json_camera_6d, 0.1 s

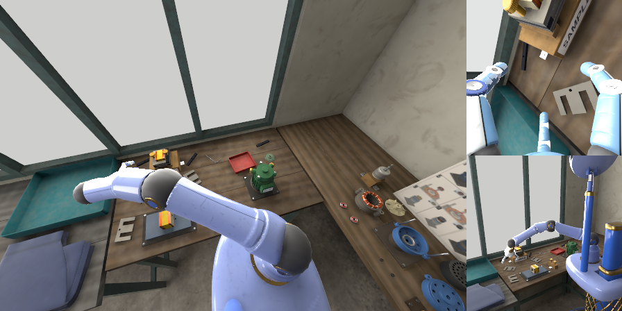R -477 107 755, -6 -4 100, 10 99 5, 127, tips 0 -72 146, 62 36 147, -62 36 147. Base. Camera 755, 0 -61 -79
{"arm": {"position": [-0.477, 0.107, 0.755], "rotation": [0.993, -0.106, 0.060, 0.103, 0.994, 0.047], "gripper": 0.127, "thumb": [0.000, -0.072, 0.146], "index": [0.062, 0.036, 0.147], "middle": [-0.062, 0.036, 0.147]}, "base": [0.000, 0.000, 0.000]}

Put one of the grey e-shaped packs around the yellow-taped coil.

{"arm": {"position": [-0.485, 0.107, 0.769], "rotation": [0.971, -0.240, 0.008, 0.238, 0.966, 0.103], "gripper": 0.127, "thumb": [0.000, -0.072, 0.146], "index": [0.062, 0.036, 0.146], "middle": [-0.062, 0.036, 0.147]}, "base": [0.000, 0.000, 0.000]}
